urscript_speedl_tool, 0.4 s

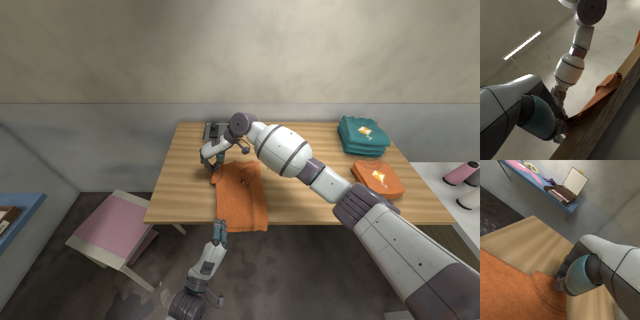R -116 621 512, -8 100 0, -99 -8 -9, 0, tips 21 51 154, 28 68 156, 5 63 156. L -73 647 273, 5 21 98, -41 89 -17, 0, tips 22 -46 154, 32 -63 155, 6 -57 153. Base. Head 0 48. Camera 672, 0 74 67, 100 0 0

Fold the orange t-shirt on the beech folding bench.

speedl(in_tool([0.002, -0.020, -0.041, -0.13, -0.02, 0.00]), a=5) # right
rq_move(254) # right
set_thumb([0.000, 0.000, 0.000]) # right
set_index([0.001, -0.004, -0.004]) # right
set_middle([0.000, 0.000, 0.000]) # right
speedl(in_tool([0.002, -0.031, -0.004, -0.09, -0.13, 0.63]), a=5) # left
rq_move(255) # left
set_thumb([0.000, 0.000, 0.000]) # left
set_index([0.000, 0.000, 0.000]) # left
set_middle([0.000, 0.000, 0.000]) # left
set_base([0.000, 0.000, 0.000])
set_head([0.00, 0.00])
